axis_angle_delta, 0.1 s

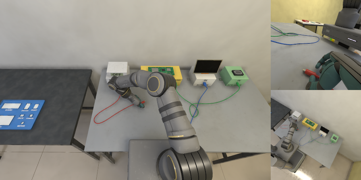R 420 119 10, 27 -49 -83, -88 -48 0, 13, tips 15 21 91, 15 57 92, 5 36 63. Base. Head 0 54. Camera 13 159 708, 59 0 -81, 0 -100 0

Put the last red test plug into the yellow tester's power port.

position: 0.2 -0.3 -1.3; rotation: 0.05 -0.73 0.69 0.6; gripper: 1.3; thumb: 0.0 0.0 0.0; index: 0.0 0.0 0.0; middle: 0.0 0.0 -0.1
base: 0.0 0.0 0.0
